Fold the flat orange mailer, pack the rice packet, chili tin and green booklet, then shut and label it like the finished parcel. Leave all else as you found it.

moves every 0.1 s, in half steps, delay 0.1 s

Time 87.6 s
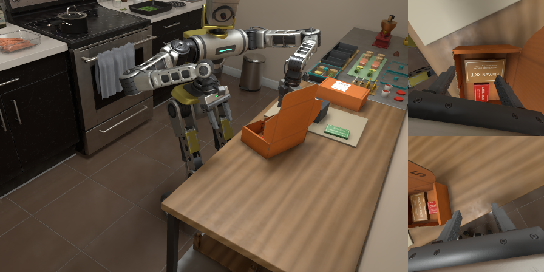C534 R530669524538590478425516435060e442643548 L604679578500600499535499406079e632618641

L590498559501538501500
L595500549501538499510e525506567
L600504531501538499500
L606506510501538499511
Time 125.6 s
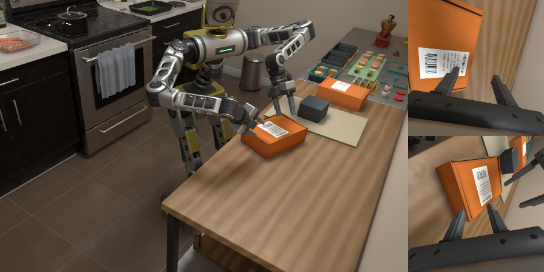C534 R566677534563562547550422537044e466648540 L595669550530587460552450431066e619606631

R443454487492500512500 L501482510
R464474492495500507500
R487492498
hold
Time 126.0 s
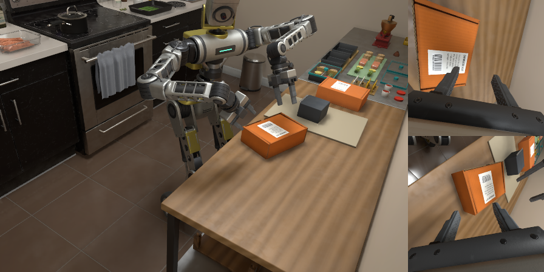C534 R553667531557571542556429543066e459642541 L595660555530587460552450431066e621603635

hold
hold
hold
hold
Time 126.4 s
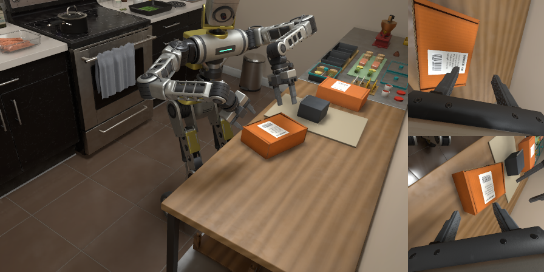C534 R553667531556571543556429543066e459642540 L595660555530587460552450431066e621603635

hold
hold
hold
hold
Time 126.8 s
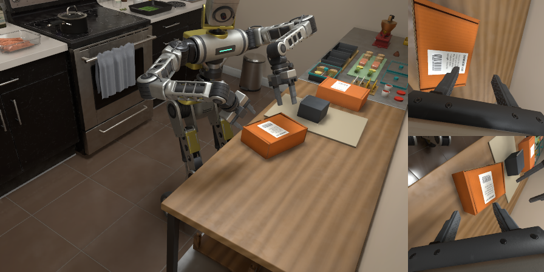C534 R553667531556571543556429543066e459642540 L595660555530587460552450431066e620603635

done
